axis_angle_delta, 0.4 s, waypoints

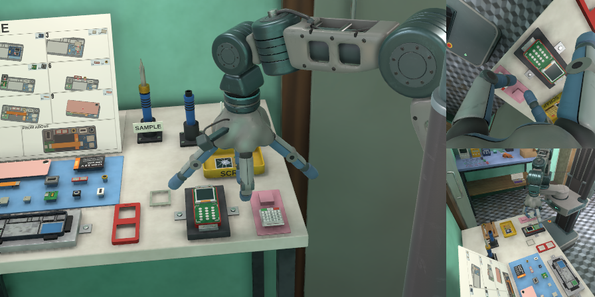R 501 173 72, 1 1 -100, 99 -16 1, 27, tips 0 -24 156, 123 0 139, 0 22 156, -123 0 139. Base. Camera -378 407 705, 83 -19 -52, -25 -97 -4

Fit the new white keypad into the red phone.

position: -3.4 -4.0 -1.4; rotation: -0.35 0.94 0.00 0.4; gripper: 3.0; thumb: 0.0 -0.1 0.1; index: 0.1 0.0 -0.1; middle: 0.0 0.2 0.2; ring: -0.2 0.0 -0.1
base: 0.0 0.0 0.0
